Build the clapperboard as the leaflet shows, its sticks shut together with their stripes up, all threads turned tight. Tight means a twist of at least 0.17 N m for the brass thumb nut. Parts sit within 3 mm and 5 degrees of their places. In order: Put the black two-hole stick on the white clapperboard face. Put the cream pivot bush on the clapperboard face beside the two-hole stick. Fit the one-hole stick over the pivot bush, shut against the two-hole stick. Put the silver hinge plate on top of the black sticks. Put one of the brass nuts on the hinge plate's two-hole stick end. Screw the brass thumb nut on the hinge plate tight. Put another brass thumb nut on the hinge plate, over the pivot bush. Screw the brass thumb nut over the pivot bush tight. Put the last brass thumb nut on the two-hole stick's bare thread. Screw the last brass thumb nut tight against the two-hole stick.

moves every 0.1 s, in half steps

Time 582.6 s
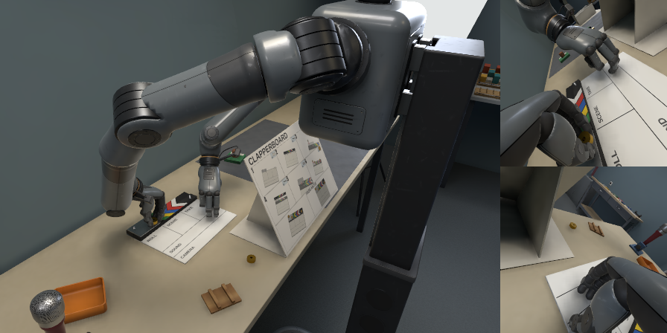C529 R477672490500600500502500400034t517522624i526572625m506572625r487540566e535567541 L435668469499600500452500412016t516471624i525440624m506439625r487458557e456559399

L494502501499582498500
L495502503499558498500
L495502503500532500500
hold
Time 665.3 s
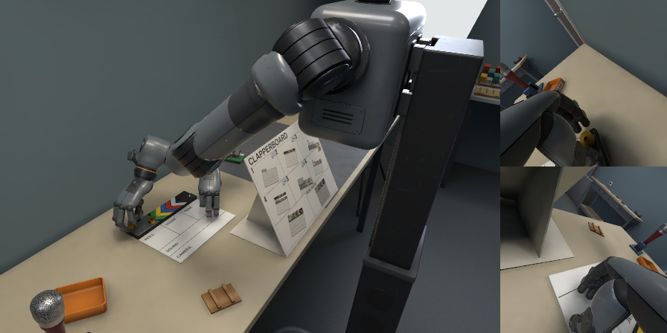C529 R477672490500600500502500400034t517522623i526572625m506572624r487540566e535566541 L420667464500600500546500589034t516479624i526428624m506428625r487460567e477584417

Lt501497500i500501500m500503500
L498502501t501495500i500504500m500505500
L498504501m500505500
Lt500496500i500504500m500505500
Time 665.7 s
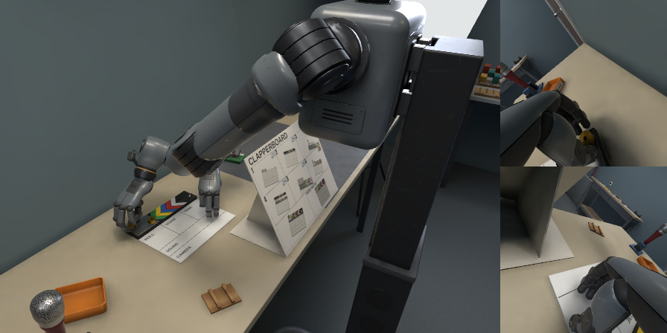C529 R477672490500600500502500400034t517522623i526572625m506572624r487540566e535566541 L420668464500600500547500588026t517474623i525432624m506433625r487460567e478584417

Lt500496500i500504500m500505500
L498502501m500505500
L498502501500502500500t500496500i500504500m500505500
L498502501500516500500t500501500i500504500m500501500
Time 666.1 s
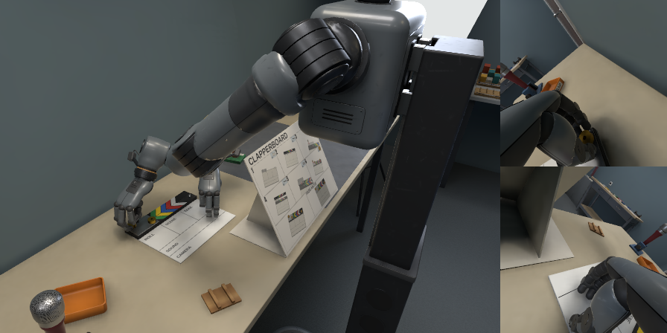C529 R477672490500600500502500400034t517522623i526572625m506572624r487540566e535566541 L420668464500600500548500588019t517472624i525436624m506437625r487460567e478584417

L498502501500532500500
Ri500499499 L500504500500552500500t500498499i500499500m500502499
L499504503500570500500t500491498i500501499m500504498r500500499e477496422
L499502503502590499500t501486497i500505499m500507498r500500497
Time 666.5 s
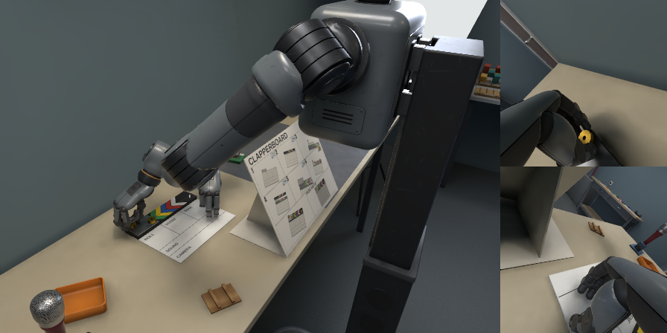C529 R477672490500600500502500400033t517522623i526571624m506572624r487540566e535566541 L420668465500600500581500559018t517471623i525436624m506437624r487460566e475584405

Ri500501501 L498502501501606497500t501486496i500506498m500507497
Rt501500501i500501501 L498502501501612497500t501486496i500506498m500508497r500500497e469460406
L498502501502614499500t501485496m500508497r500500497
L499502503502614499500r500500497e472446433
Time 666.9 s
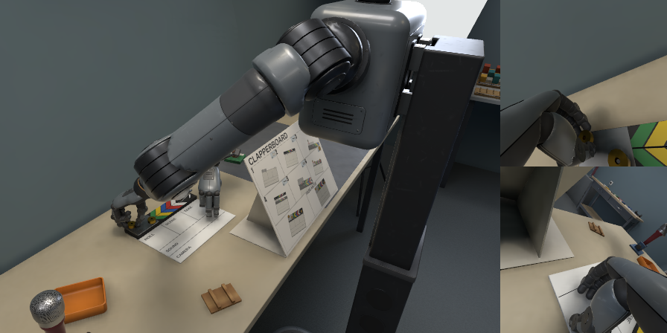C529 R477672490500600501502501400033t517522624i526571625m506572624r487540566e535566541 L420668465500600499598500479015t517470623i525437624m506438624r487460562e468577386

L499500503502614499500r500500497
L499500503502614496500
Ri500501500 L499502503502614496500r500499497
L500502504503612498500
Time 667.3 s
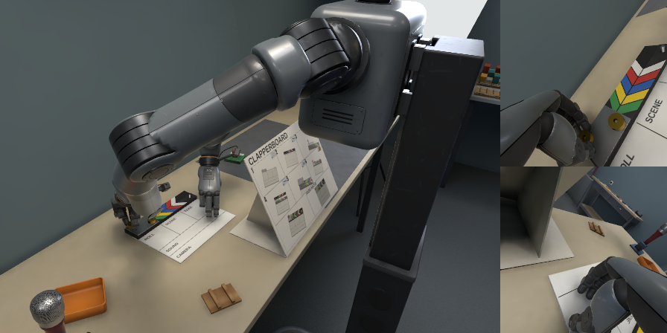C529 R477672490500600501502501400034t517522624i526572625m506572624r487540566e534566541 L420668465500600499549499413015t517469623i525437624m506438624r487459559e461565380

L501500502503612498500e459442573
L501500502501612497500r500499498
L501500502501608497500
Rt500499500 L501498502501588497500
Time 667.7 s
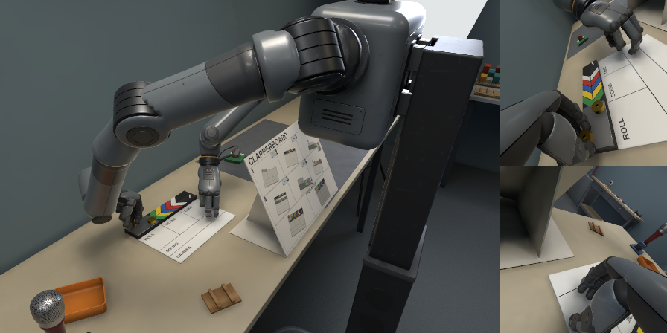C529 R477672490500600501502501400033t517522624i526572625m506572624r487540566e534566541 L420668464499600500471500404015t517470623i525437624m506438625r487458557e456558397

L502498503499560498500
L502498503499532498500
Rt499499500
Rt499499500 L502500503
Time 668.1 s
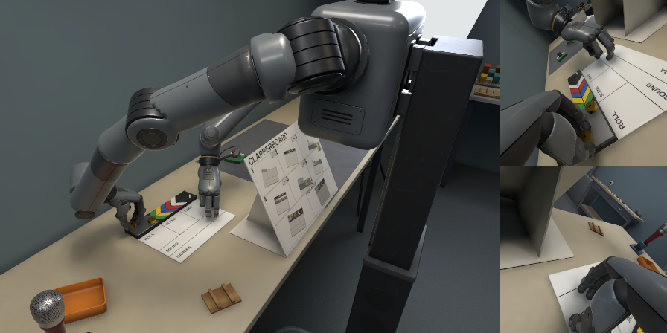C529 R477672490500600501502501400034t517522624i526572625m506572624r487540566e535566541 L420668464500600500451500413016t517470623i525437624m506438625r487458556e459563406

hold
Rt499499500
Lt500489497i500504499m500506498r500499500
Rt499499500 L502498503499498498500t500496499i500501500m500502499
L499498503499494498500t500501500i500499500m500499500r500501500
L499498503500482500500t500501500i500499500m500499500r500501500
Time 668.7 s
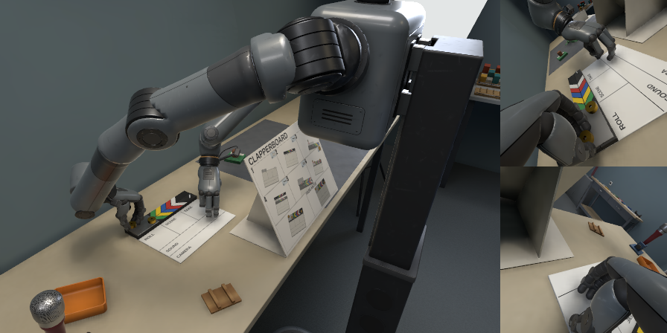C529 R477672490500600500502500400034t517522623i526572625m506572624r487540566e535566541 L420668464500600499453500412018t517471624i525437624m506438625r486457556e459563406

L499496503500470500500t500501500i500498500m500498500
L498496501500450500500t500501500i500497500m500497500
L498498501500430500500t500505500i501494500m500493500r500500502
Rt498499501 L499498503501410502500t500507500i501493501m500492500r500501505
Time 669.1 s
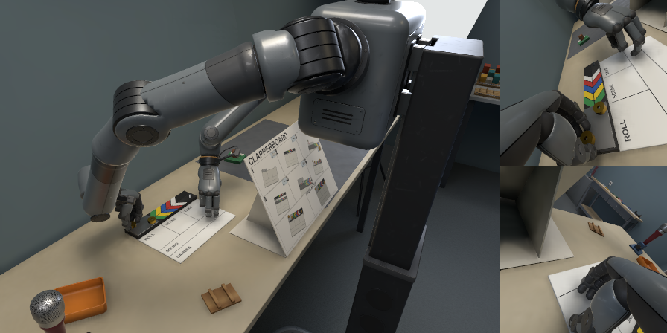C529 R477672490500600500502500400034t517522623i526572625m506572624r487540566e535567541 L420667465501600499487500401024t517474624i525433624m506434625r487458557e456557396

L500500504501394502500i500496501r500500506
L499500503498388501500t500502500i500498501r500501506
L497500499498388501500i500499500r500501505e540562447
L494502499498386501500r500501504
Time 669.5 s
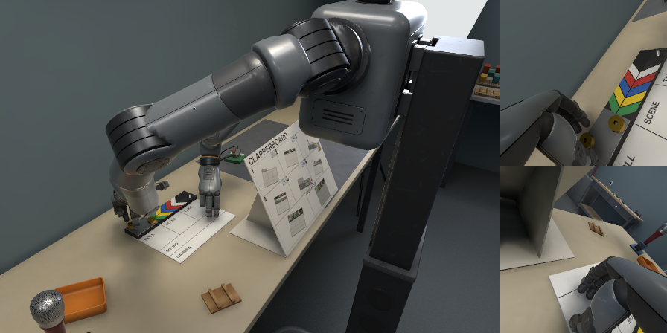C529 R477672490500600501502501400034t516522624i526572625m506572624r487540566e535566541 L421667465501600500563499422034t517479624i526429625m506428625r487460564e461564380

Rt500499500 L494502502499386503500
L496504500498386501500e530560536
L497504502498384501500
L498504501497386502500e528552579
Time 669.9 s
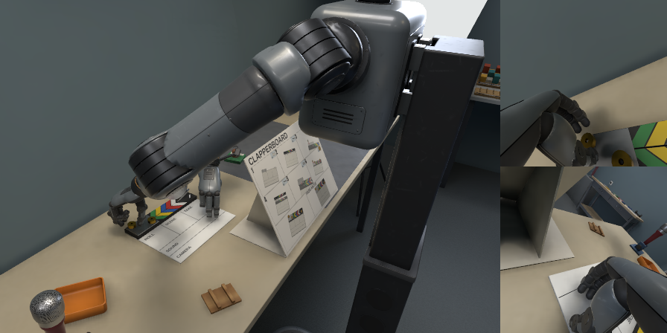C529 R477672490500600501502501400034t516522623i526572625m506572624r487540566e535566541 L419666465501600501600499496034t517479624i526428625m506428625r487460566e468576386

L500504500497386502500
L499504498497386502500e531534606
Ri500499500 L502508499498390501500
L500506500498412501500
